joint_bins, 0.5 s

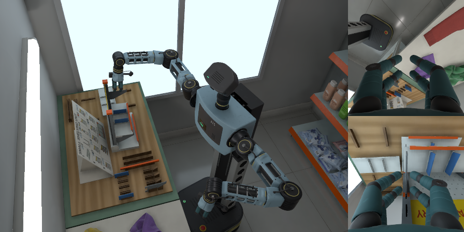R joints 76 102 -69 87 93 -89 -88, 360 -620 279, 15 -3 -99, 29 96 2, 15, tips 18 -16 131, 19 16 131, -19 16 131, -19 -16 131. L joints 55 92 -49 132 97 -87 -110, 357 311 251, 7 -11 -99, 87 49 0, 15, tips 19 15 131, 19 -16 131, -19 -15 131, -19 16 131. Torso joints 770. Base. Camera 853 808 1611, -37 -58 -73, -85 52 2

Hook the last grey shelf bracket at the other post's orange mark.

128 128 131 128 128 125 128 36 128 128 128 128 128 128 128 128 128 128 128 128 128 128 128 128 128 128 128 34 128 128 128 128 128 128 128 128 128 128 128 128 128 128 128 128
